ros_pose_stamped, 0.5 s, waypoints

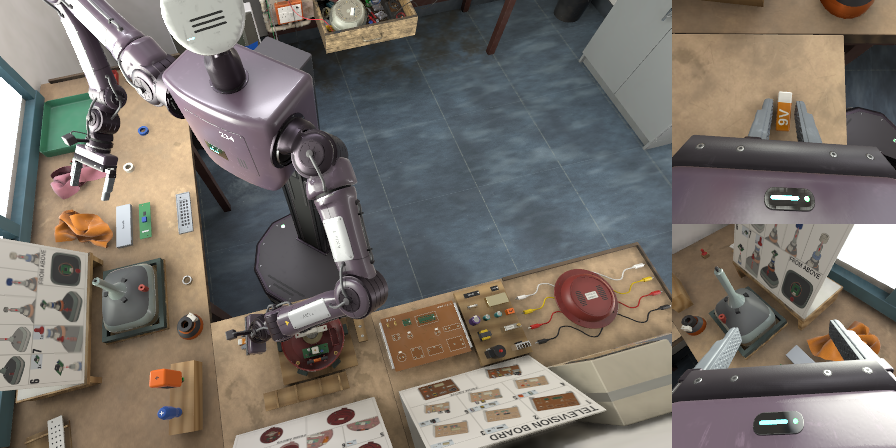R 347 -440 304, 82 7 -57, 9 -100 0, 110. L 470 140 29, 34 -41 -85, -77 -63 0, 27. Base. Camera 444 507 1255, -35 -24 -91, -51 86 -3
right_pose: {position: {x: 0.3471, y: -0.4398, z: 0.3044}, orientation: {x: -0.886, y: -0.039, z: -0.462, w: 0.020}}
right_gripper: {position: 0.1100}
left_pose: {position: {x: 0.4700, y: 0.1400, z: 0.0292}, orientation: {x: 0.869, y: -0.412, z: 0.249, w: 0.116}}
left_gripper: {position: 0.0267}
base: {forward: 0.0000, left: 0.0000, turn_left: 0.000}

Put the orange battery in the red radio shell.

right_pose: {position: {x: 0.3472, y: -0.4405, z: 0.3041}, orientation: {x: -0.886, y: -0.039, z: -0.462, w: 0.020}}
left_pose: {position: {x: 0.4698, y: 0.1400, z: 0.0292}, orientation: {x: 0.871, y: -0.408, z: 0.250, w: 0.115}}
left_gripper: {position: 0.0000}
base: {forward: 0.0002, left: 0.0001, turn_left: -0.001}
